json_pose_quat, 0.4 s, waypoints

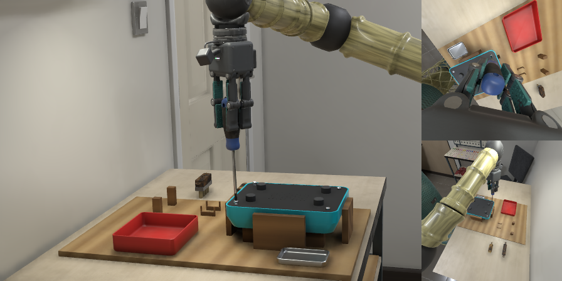R 687 99 1109, 0 0 -100, 71 -70 0, 31. Base. Camera 394 1362 1339, 25 -95 -20, -97 -25 -4
{"arm": {"position": [0.687, 0.099, 1.109], "rotation": [0.000, -0.923, -0.386, -0.002], "gripper": 0.031}, "base": [0.000, 0.000, 0.000]}

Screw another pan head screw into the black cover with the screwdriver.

{"arm": {"position": [0.687, 0.099, 1.104], "rotation": [0.004, -0.968, -0.249, -0.001], "gripper": 0.000}}
